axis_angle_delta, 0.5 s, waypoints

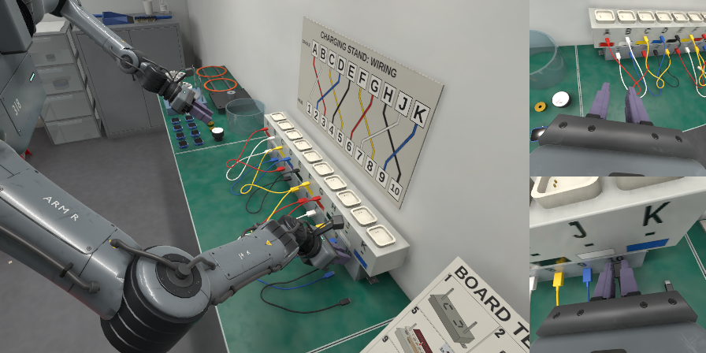R 658 -237 54, 76 1 -65, 2 -100 0, 15. L 461 352 186, 72 -25 -64, -33 -94 0, 30. Base. Camera 295 -663 713, 27 74 -61, 94 -34 1

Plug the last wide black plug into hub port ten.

right position: 0.4 0.0 0.2; rotation: -0.06 -0.83 -0.56 1.1; gripper: 0.0
left position: 0.3 0.0 0.1; rotation: 0.06 -0.35 0.93 0.4; gripper: 3.0
base: 0.0 0.0 0.0
